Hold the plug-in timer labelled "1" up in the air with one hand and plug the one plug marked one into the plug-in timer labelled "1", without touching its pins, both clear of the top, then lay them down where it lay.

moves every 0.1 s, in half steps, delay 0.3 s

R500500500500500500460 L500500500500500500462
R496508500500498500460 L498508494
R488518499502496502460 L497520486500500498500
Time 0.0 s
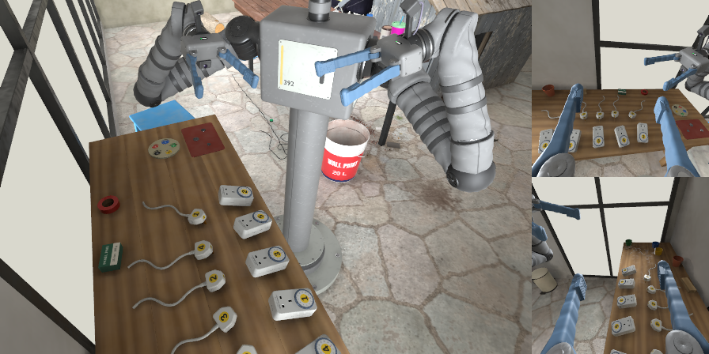C544 R478589409549529418416489446124e398634487 L529578393407529476477506597124e622632387

R474540500504492502500 L494544469502500498500
R460564501508488505460 L494570453502500496500
R450586500509486507474 L491592439504498494500
R444596500509484509500 L489604431503498492500e516578555
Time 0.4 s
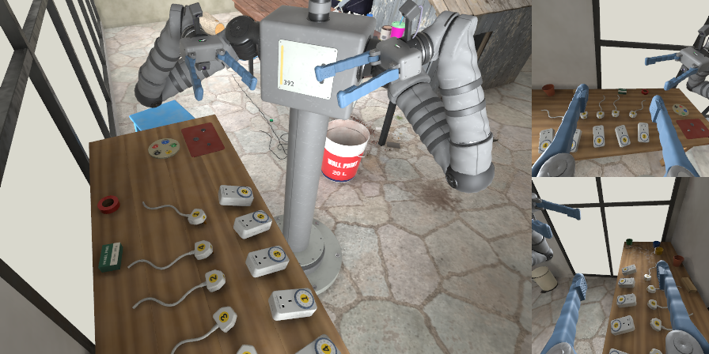C544 R477591409550530419417489445113e398636489 L529580392407530477477506597095e622634388

R442600499509482509500e508538581 L488608429503498492500
R440602499511480507500e508530571 L488610429503498492500
R442604499511480507500e507520561 L488610429505498492500
R442604499511482509500e502508552 L488610429505498492500
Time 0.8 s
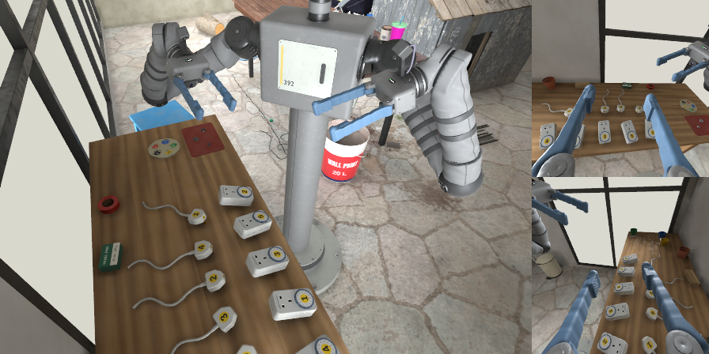C544 R468606409556536425423489437074e398643502 L527596381408533477477505597086e626646396

R444604500511482509500e501502542 L488610429503498492500
R444604500511482509500e497496532 L488610429503498492500
R446604500511482509500e498494520 L485610431503496492500
R446606500511482511500e497492512 L485610431505496492500
